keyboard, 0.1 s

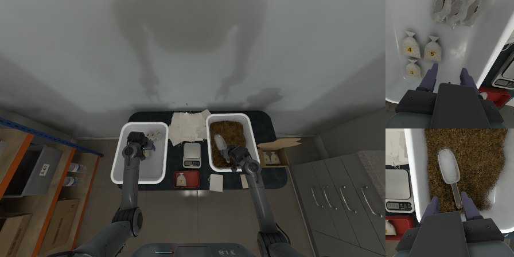R 221 830 205, -5 95 30, 99 0 17, 56. L -292 842 224, 0 100 -1, 100 0 2, 56. Base. Head 0 66. Camera 961, 0 91 41, 100 0 0

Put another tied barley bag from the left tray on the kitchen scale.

R> a5 w1 L> a16 f3 w12
